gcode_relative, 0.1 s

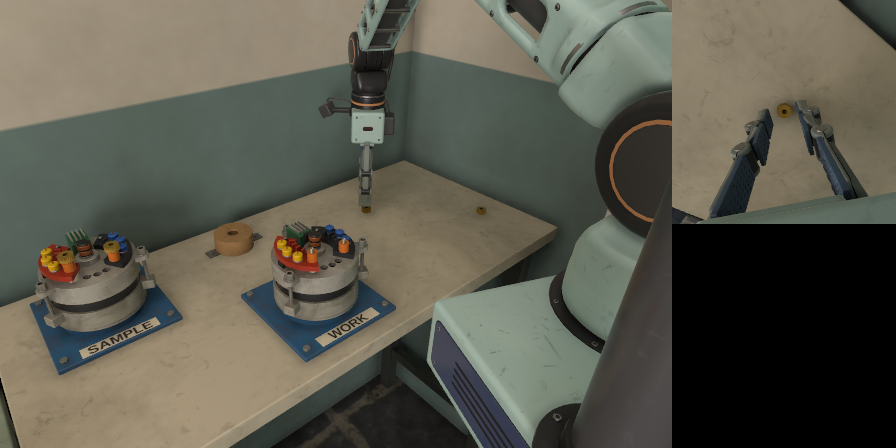R 640 29 48, 0 0 -100, 95 -33 0, 33. Base. Camera -203 349 513, 82 -25 -52, -29 -96 0

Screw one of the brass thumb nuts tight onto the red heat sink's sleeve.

G91 G1 X-0.5 Y-1.0 Z-6.4 A0.0 B0.0 C-0.2 S33.1
